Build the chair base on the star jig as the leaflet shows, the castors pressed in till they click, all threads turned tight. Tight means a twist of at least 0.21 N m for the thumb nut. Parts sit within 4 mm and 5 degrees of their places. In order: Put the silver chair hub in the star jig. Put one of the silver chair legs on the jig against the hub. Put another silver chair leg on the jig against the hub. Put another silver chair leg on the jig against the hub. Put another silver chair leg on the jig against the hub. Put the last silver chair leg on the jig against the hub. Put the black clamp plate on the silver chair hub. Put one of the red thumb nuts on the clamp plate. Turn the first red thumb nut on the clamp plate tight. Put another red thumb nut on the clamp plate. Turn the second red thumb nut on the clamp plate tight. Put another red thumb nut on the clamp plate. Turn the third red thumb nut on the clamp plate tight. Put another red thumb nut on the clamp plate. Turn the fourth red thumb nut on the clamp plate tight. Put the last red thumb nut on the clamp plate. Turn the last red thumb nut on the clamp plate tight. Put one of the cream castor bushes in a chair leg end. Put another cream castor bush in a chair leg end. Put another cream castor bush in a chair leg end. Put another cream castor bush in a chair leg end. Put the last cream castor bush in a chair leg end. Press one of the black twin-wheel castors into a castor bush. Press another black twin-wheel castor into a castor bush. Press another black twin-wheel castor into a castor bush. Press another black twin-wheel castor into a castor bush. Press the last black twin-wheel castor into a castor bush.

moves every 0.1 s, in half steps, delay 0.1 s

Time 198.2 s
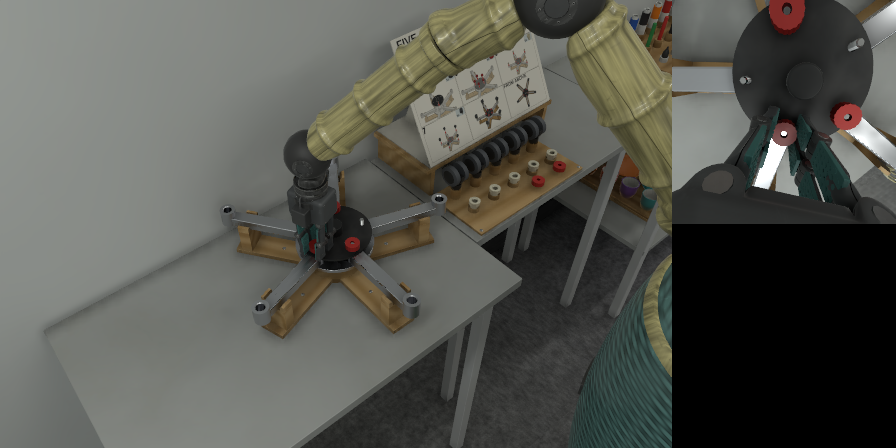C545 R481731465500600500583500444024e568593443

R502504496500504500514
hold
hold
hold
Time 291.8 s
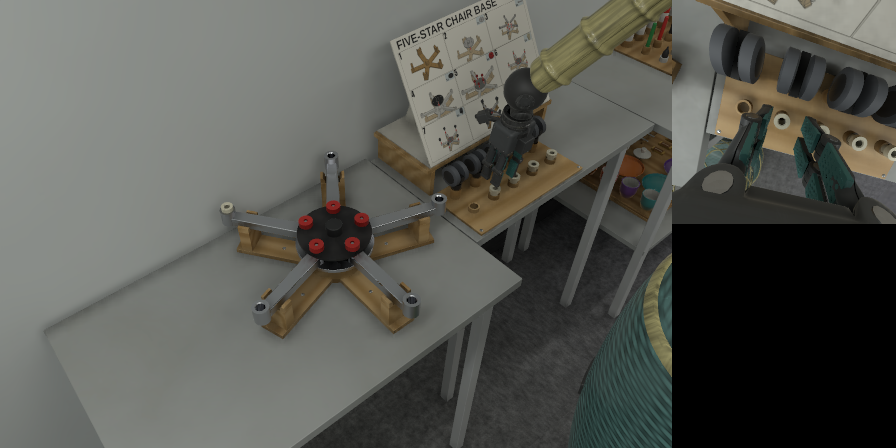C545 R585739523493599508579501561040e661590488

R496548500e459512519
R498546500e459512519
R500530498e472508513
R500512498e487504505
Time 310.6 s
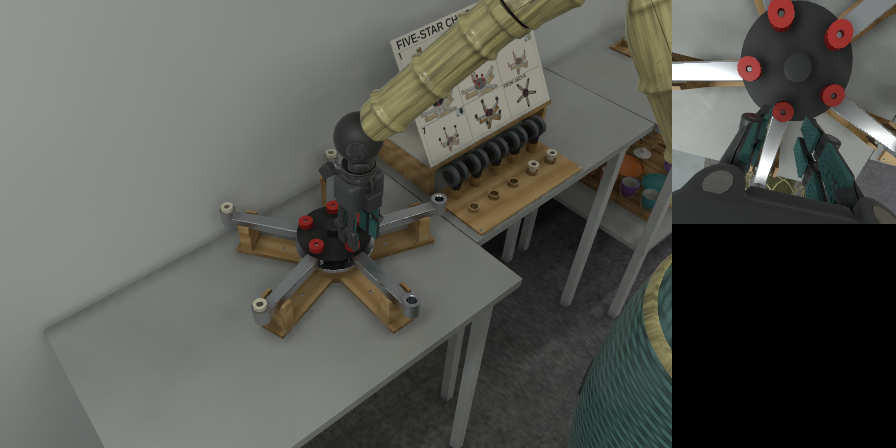C545 R505722465499600499580501561040e590582451

R598498572e574484537
R600500574e576488537
R600500574e578490535
R598498574e579494531
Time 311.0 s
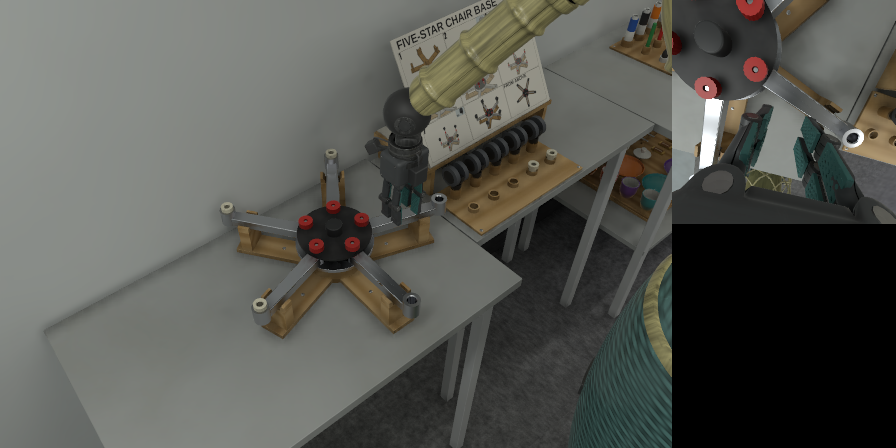C545 R530722484499600499580501561040e612578463

R600498576e579496529
R600498576e579498528
R600498576e579500528
R600498576e580504526
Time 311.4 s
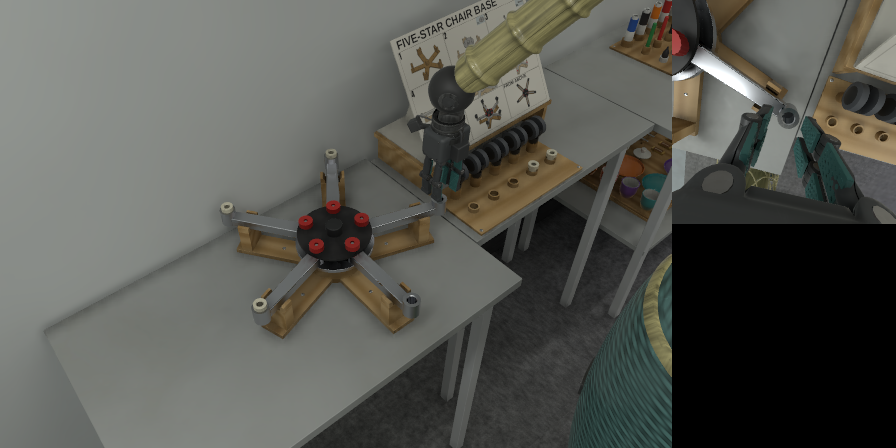C545 R552722500499600499580501561040e632578470

R600498576e580506522
R600500574e580508520
R600498574e579510517
R598498576e577512513
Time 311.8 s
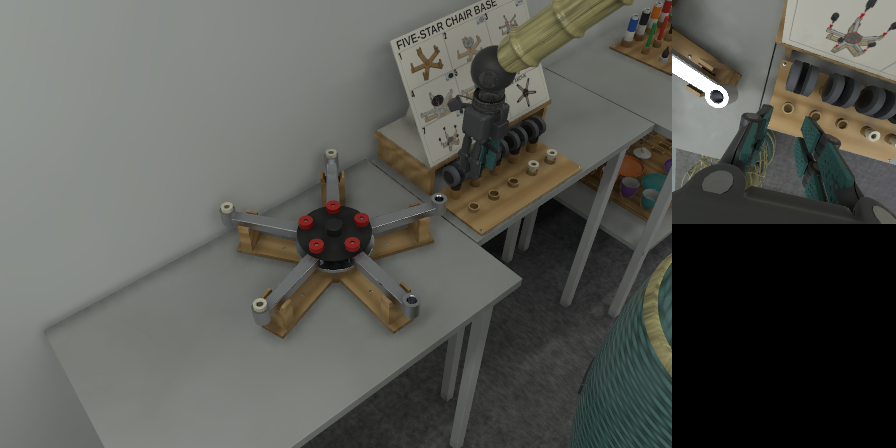C545 R571722514499600499579502561040e646579475

R598498576e575516511
R600498576e551504498
R598500576e508488481
R592508571e493490487
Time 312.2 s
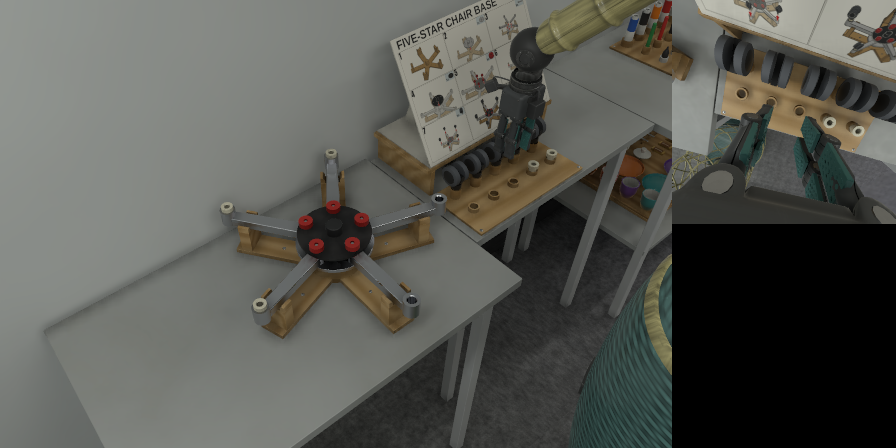C545 R593722530499600499579502561040e663582477

R583522564e495504505
R565546550e474510519
R542564535e460516530
R520558518e466518532
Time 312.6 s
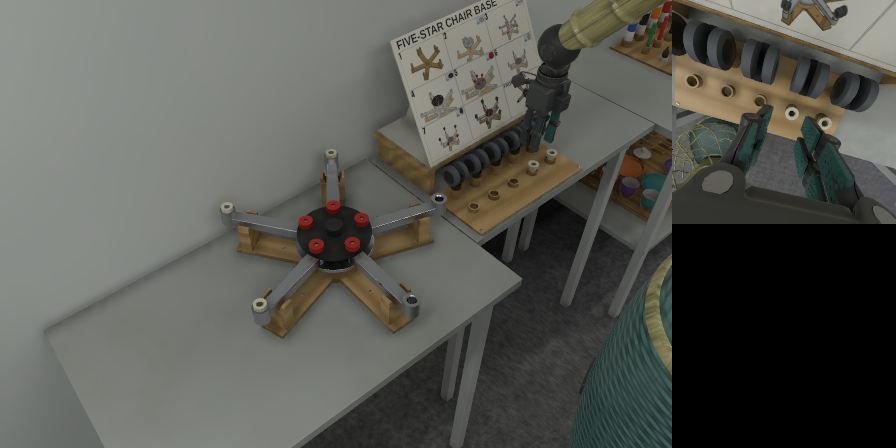C545 R609730542499600499580502561040e662583478

R507546507e475516527
R504524502e484510514
R500508500e494502503
Re496498500
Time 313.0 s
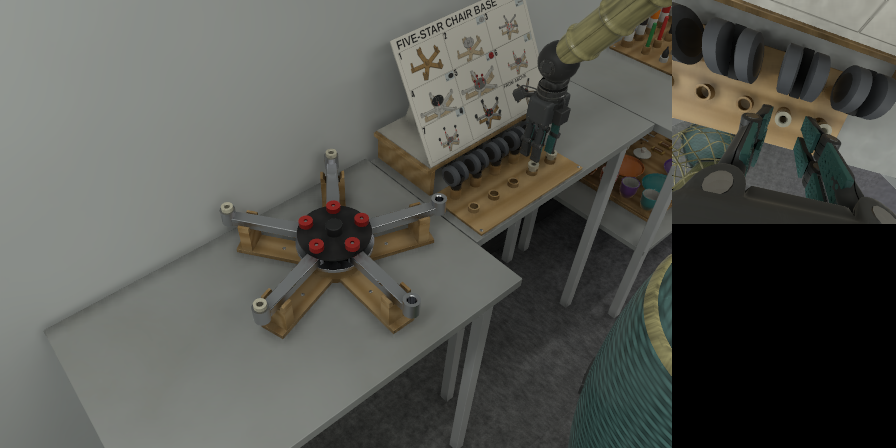C545 R611738544500600499580501560040e657587484

hold
R500498500
hold
R500510500
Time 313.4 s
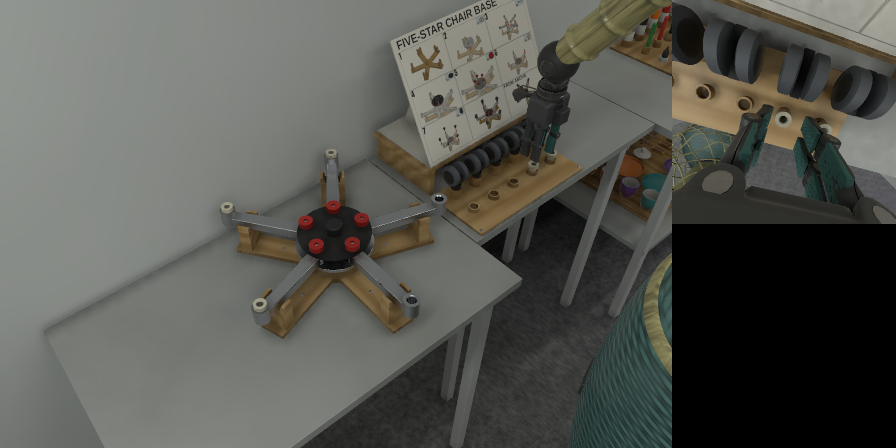C545 R611738544500600500580500560040e657586484

R498532498
R498546498
R500544500
R500530500
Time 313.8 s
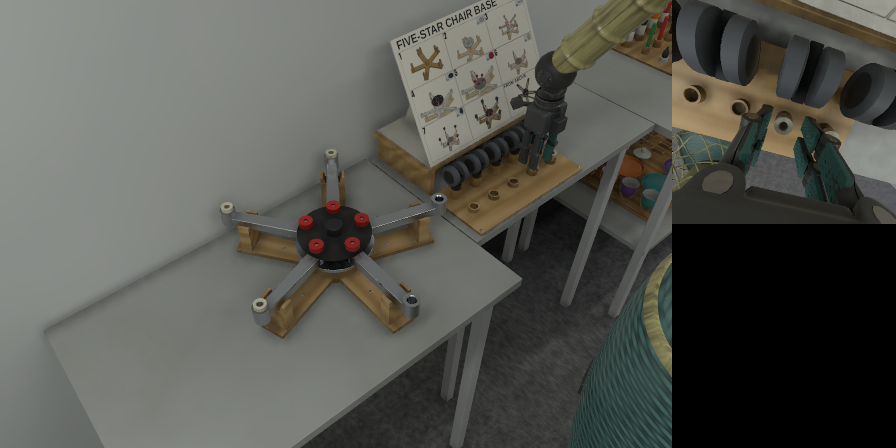C545 R611746544500600499580500560040e654589487

R500512498
hold
hold
R498498500500500498473
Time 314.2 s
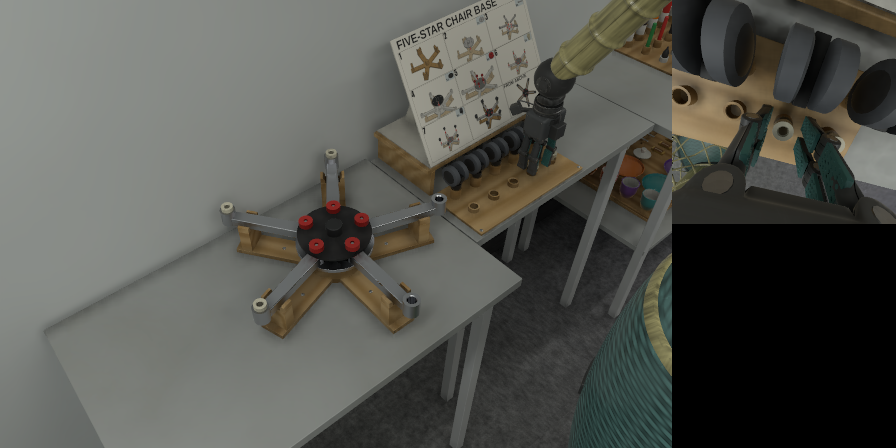C545 R611748544500600500580500560040e653591490

Re502502500
R498500498500500500500
hold
hold
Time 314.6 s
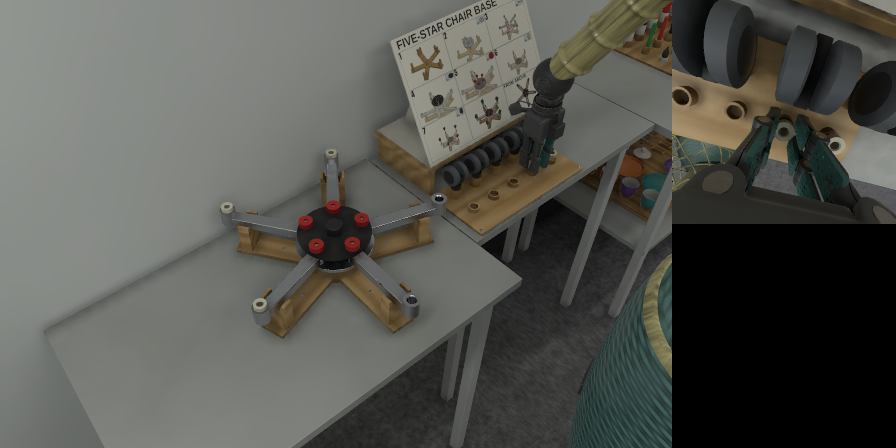C545 R611748544500600499580500561021e653591490

hold
R500500500
hold
hold
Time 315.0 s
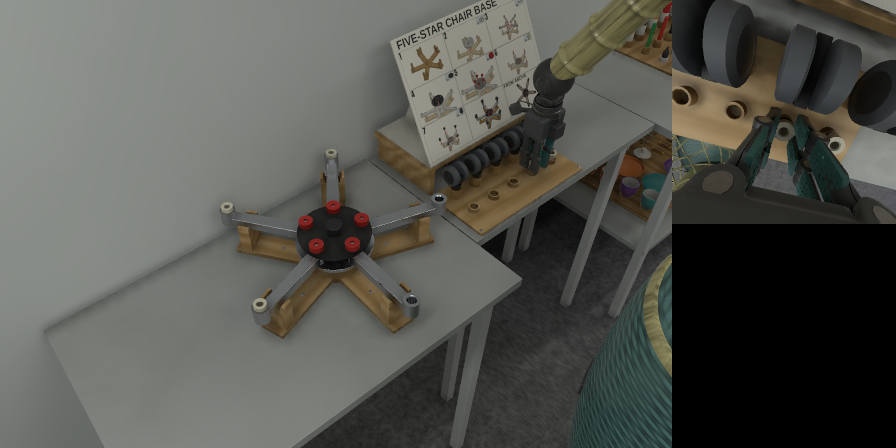C545 R611748544500600499580500560021e653591490

hold
R500476500
R500450498
R498422496
R495404491e511452437
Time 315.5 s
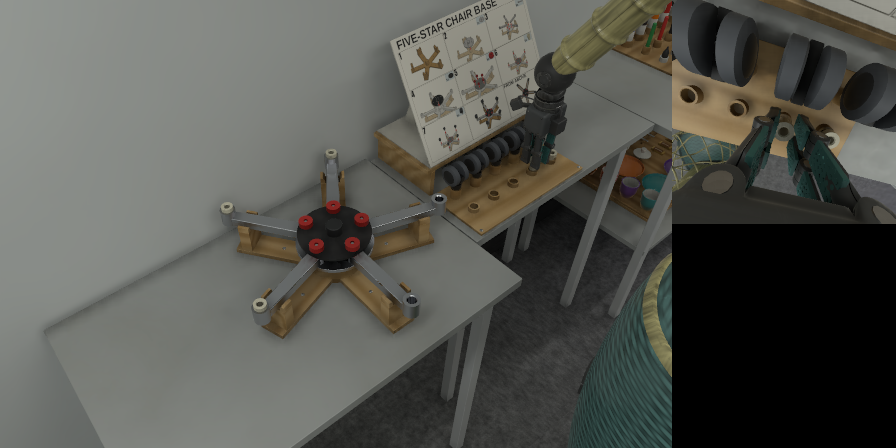C545 R611743544500600500580500560021e655589487

R483398476e479442419
R465404456e457438406
R446434431
R434466412
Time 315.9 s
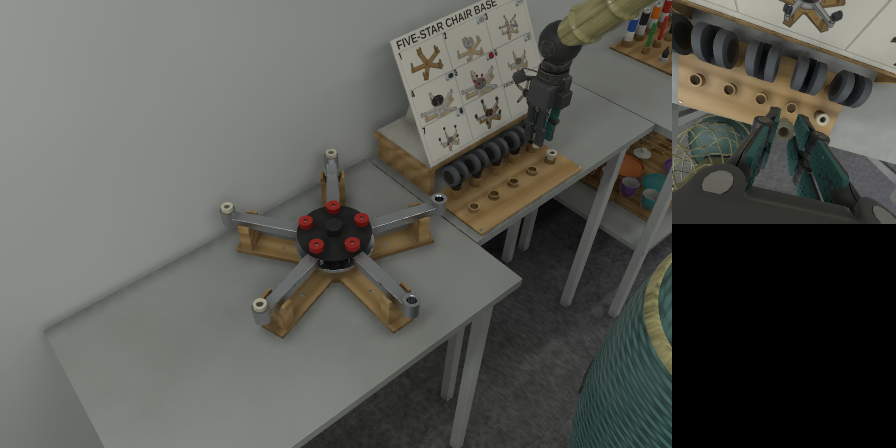C545 R607722539500600500580500560021e652577470

R429488405
R425498403
R423500400
R423500400
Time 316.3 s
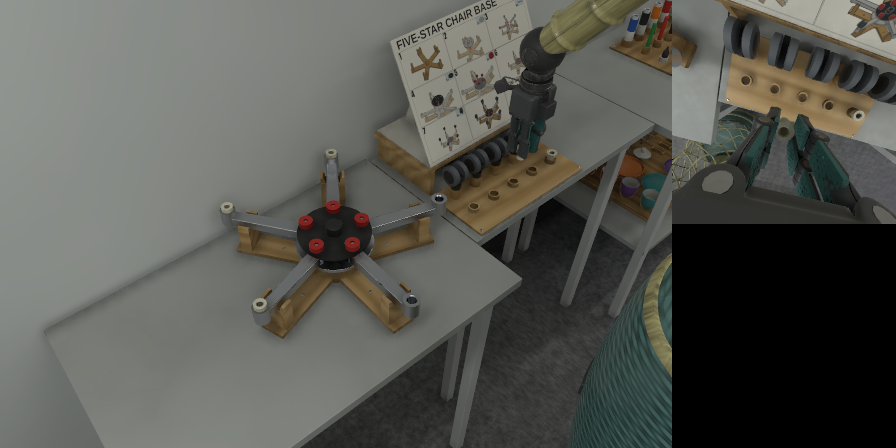C545 R592718519501600500580499560021e641570456

R425500401
R427502401
R425502399e461492455
R425500399e461494455
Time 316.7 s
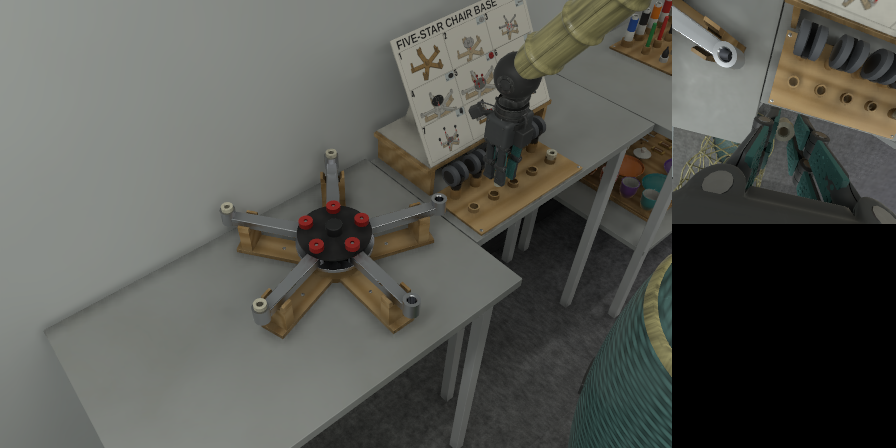C545 R576718498501600500580499560021e629567444

R425500401e459494453
R423502400e457496455
R423502400e464500464
R425500403e468502466
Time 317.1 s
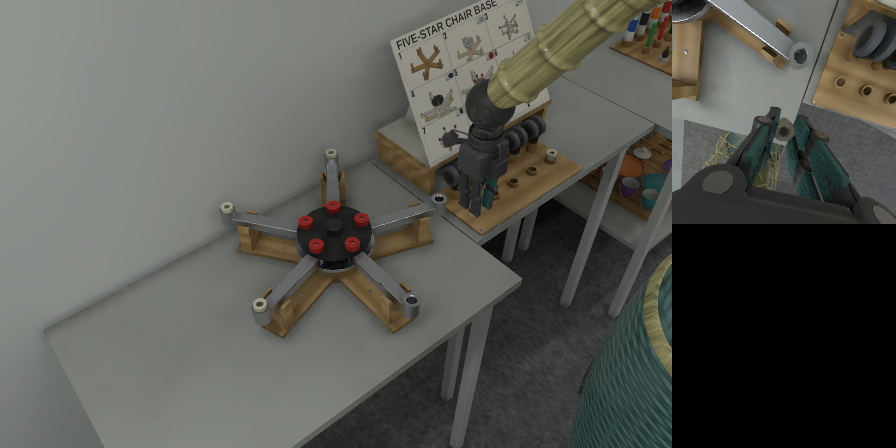C545 R559718476501600501580499560021e619565431

R425500401e465502460
R425500401
R423500400
R425500403
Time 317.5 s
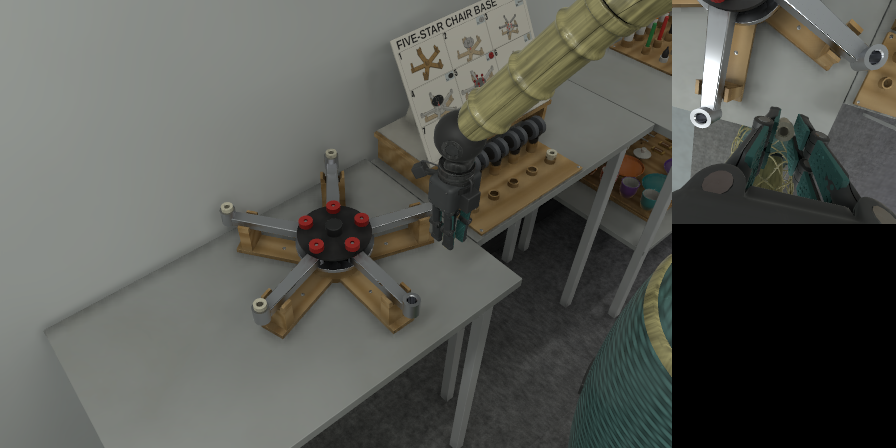C545 R543718455501600501580499560021e610566420

R432500409
R441502421
R460514447
R479522473
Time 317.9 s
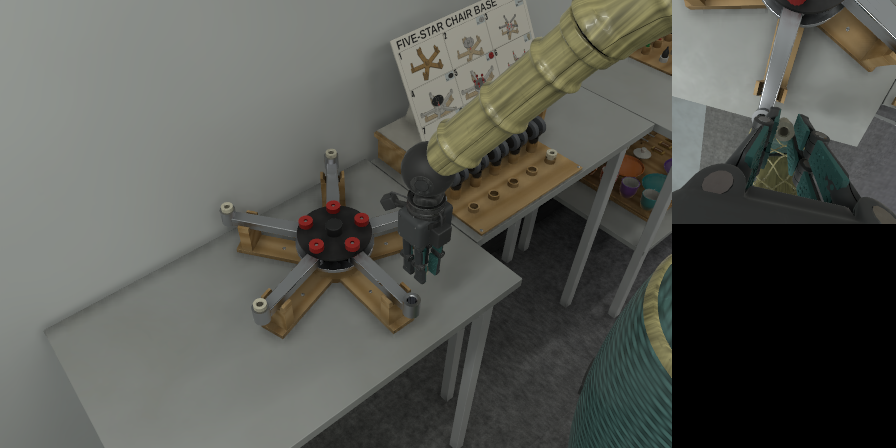C545 R529718435501600501580499560021e601568408

R491516489
hold
hold
hold
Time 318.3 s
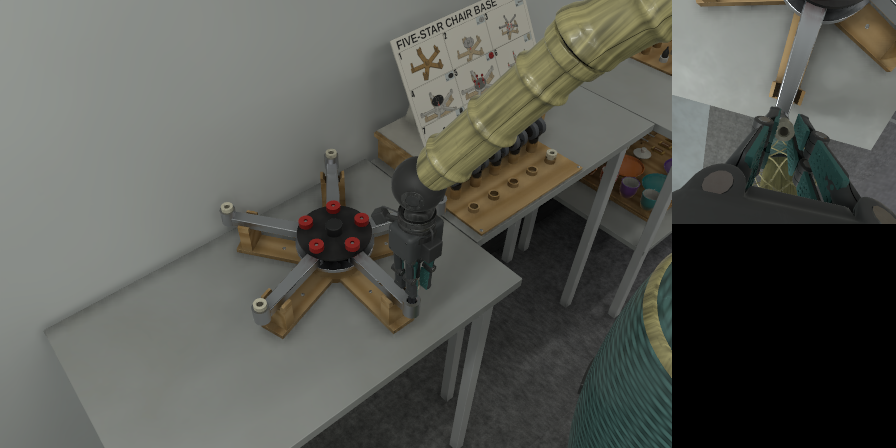C545 R526721432500600500580500560021e597569408

R497504492e498500502
R496506485e495502505
R497508488e495502511
R498512496e494504517
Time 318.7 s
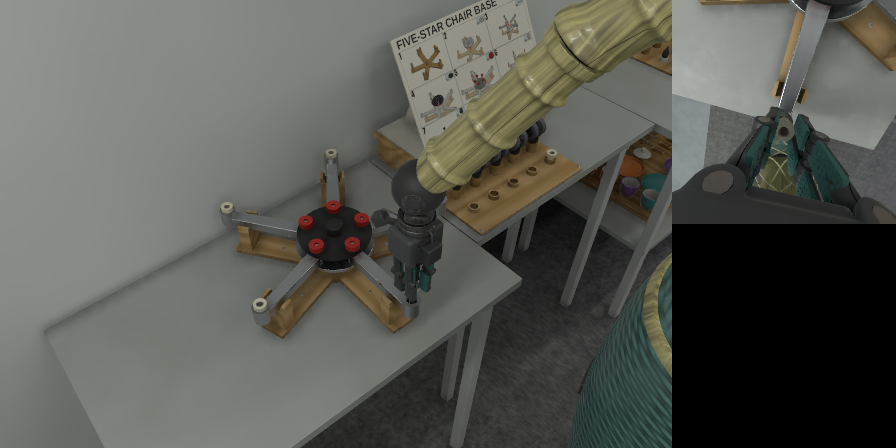C545 R525722430500600500580500560021e597569408

R500518500500500500500e488506515
R500520500e485508508
R500522500e481508506
R498530500e477512505
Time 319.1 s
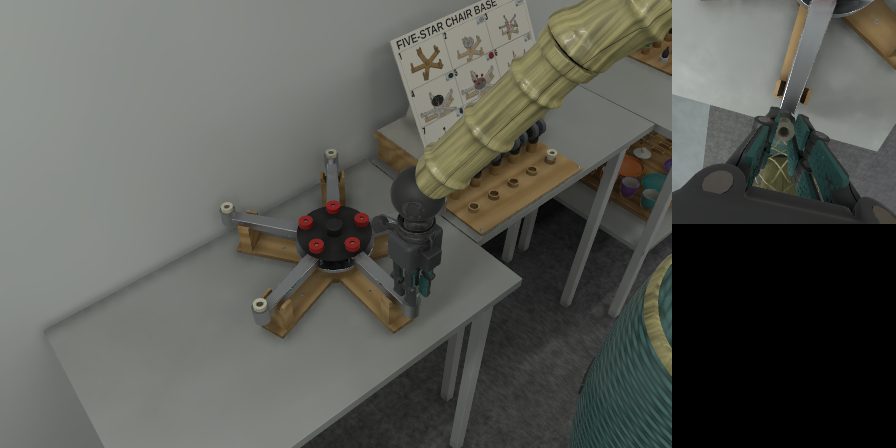C545 R525724430500600500580500560021e595570411

R498520500e485508504
R500506500e494502501
Re498500502
hold
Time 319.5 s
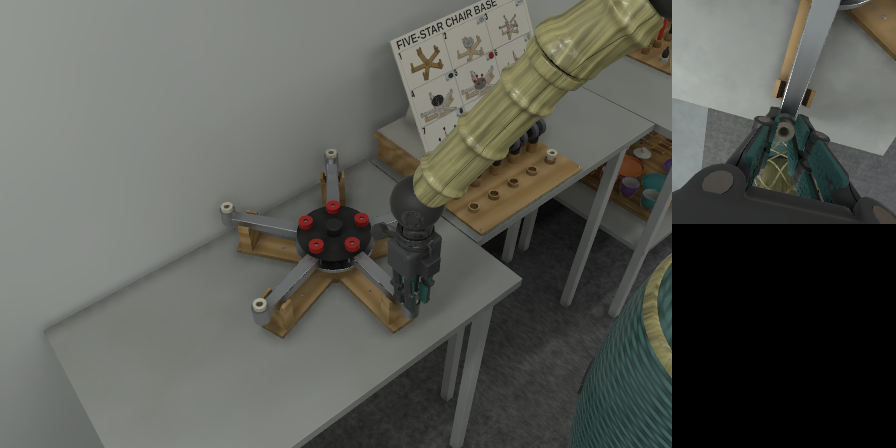C545 R525729430500600500580500560021e592572412

hold
R500500500500500500513
hold
hold
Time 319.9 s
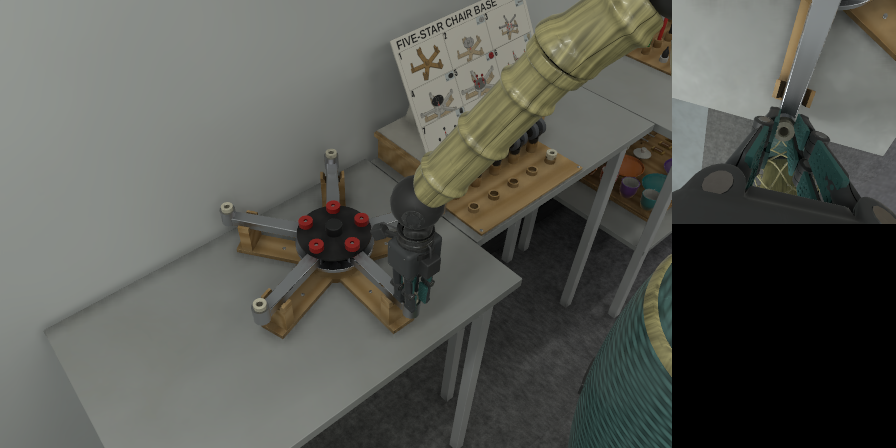C545 R525729430501600500580500560022e592572412

hold
hold
hold
R502476502
R507456509500500500506
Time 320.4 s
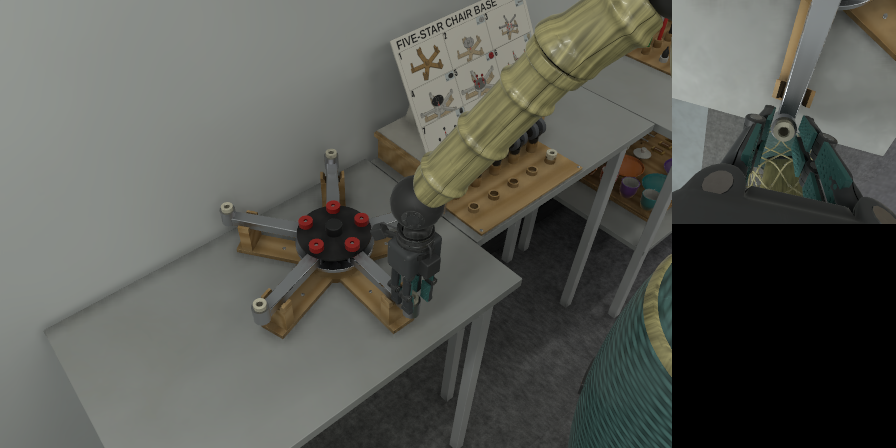C545 R525728430501600500580499560034e592572412

R532462538
R556484571
R568496589500500500500
R574500593
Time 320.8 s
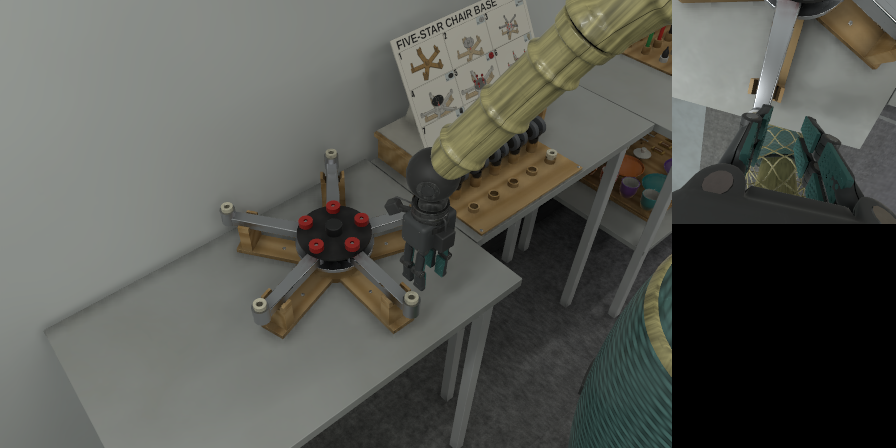C545 R534722441500600500580500560040e601568416

R576498594
R576500594
R574500593
R576500594e552500552
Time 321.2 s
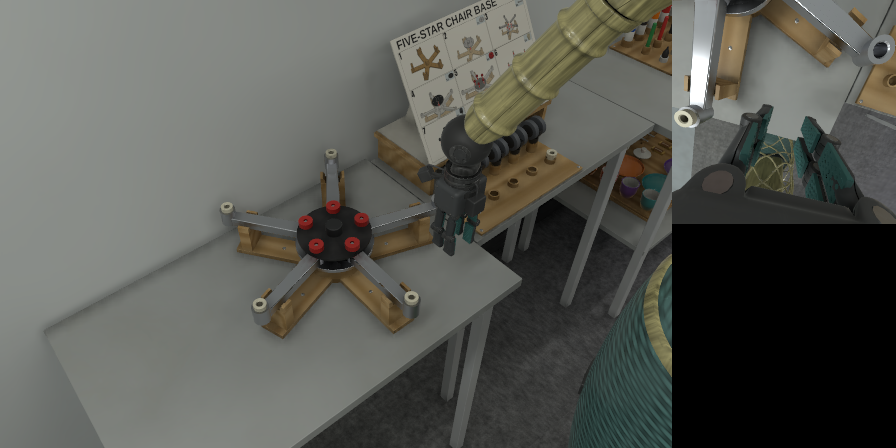C545 R550722461500600499580501560040e612566429

R576498594
R573500595
R571500595
R574498593
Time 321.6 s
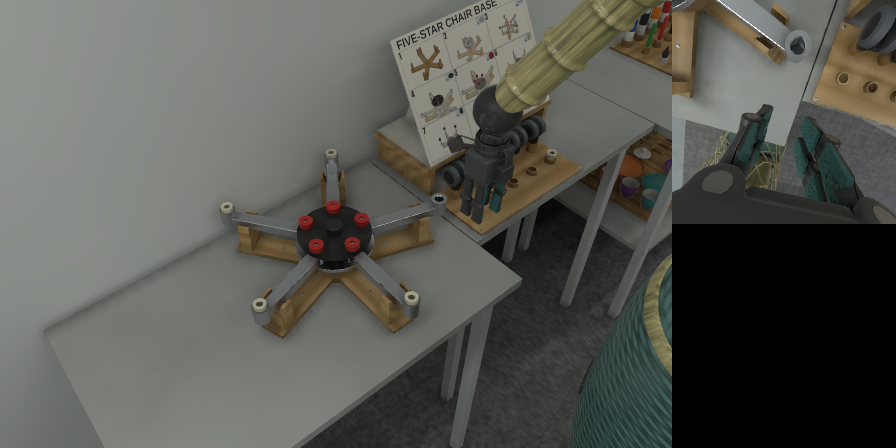C545 R567722482500600499580501560040e625567442

R576498594
R575498596
R573500595
R573500595e553516545
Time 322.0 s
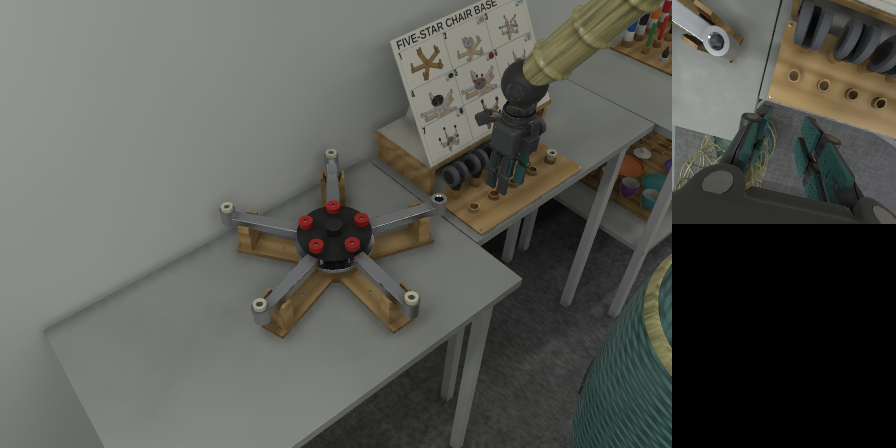C545 R585722505500600499580501560040e640569454

R574498593
R573498595
R573498595
R573498595e534518534
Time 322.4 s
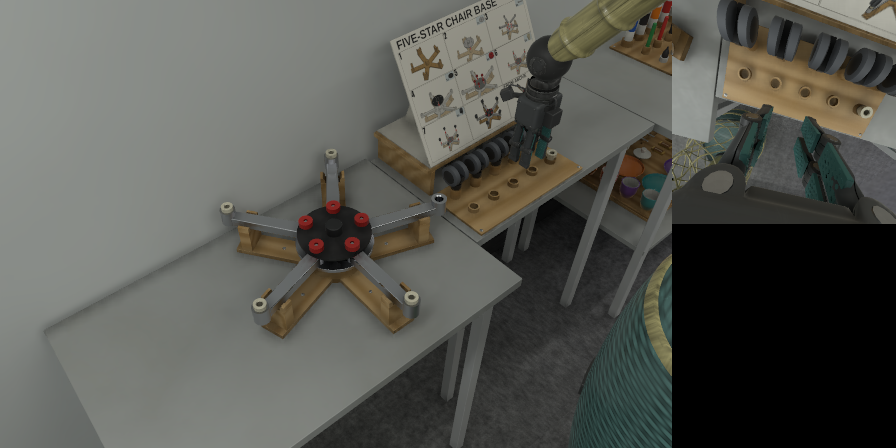C545 R601722525500600499580501560040e653574464

R575498596e527518531
R574502593e508518531
R568514587e476516531
R557528577e450518534
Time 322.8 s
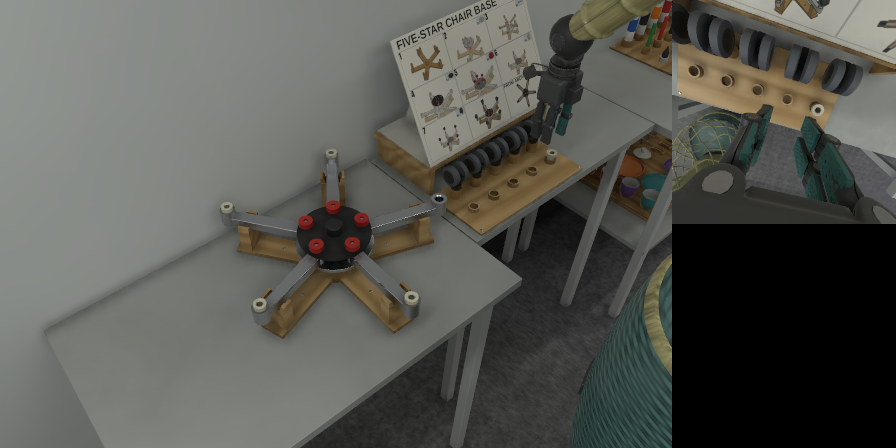C545 R615722543500600499580501560040e658577470

R543548560e449524542
R528560538e468532549
R516558520e483530542
R505546509e488522531
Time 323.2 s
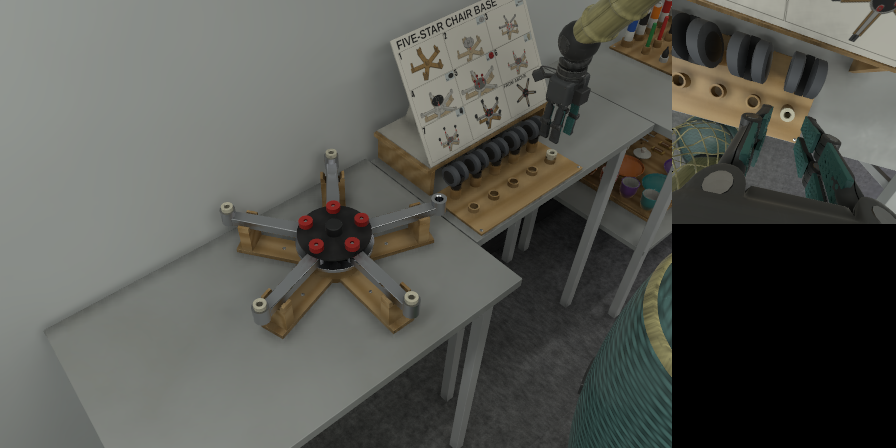C545 R624734554500600499580500560040e650583479

R500524500e492512517
Re496502504
R500498498
hold
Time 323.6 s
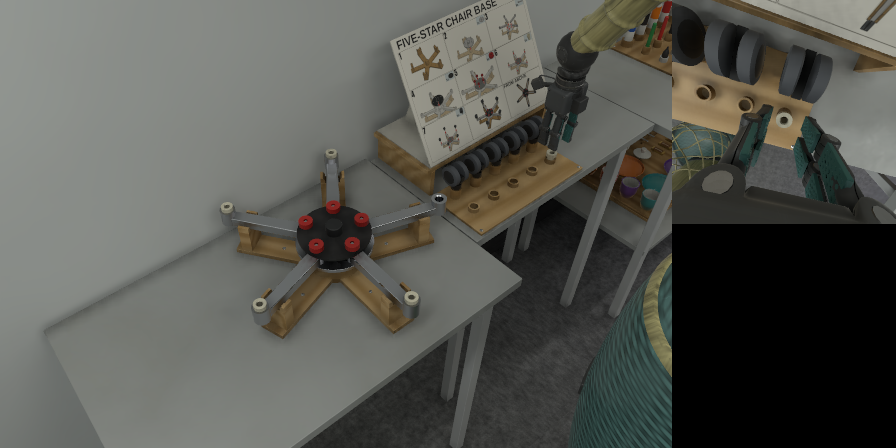C545 R624738554500600500580500560040e649586484

R500504500
R500522500
R500540498
R500546500
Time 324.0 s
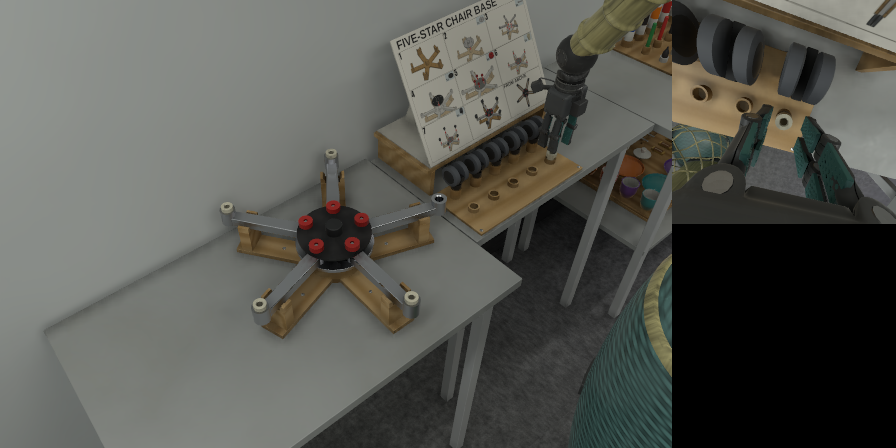C545 R624743554501600500580500560040e648588487

R500538500
R500520498
hold
hold
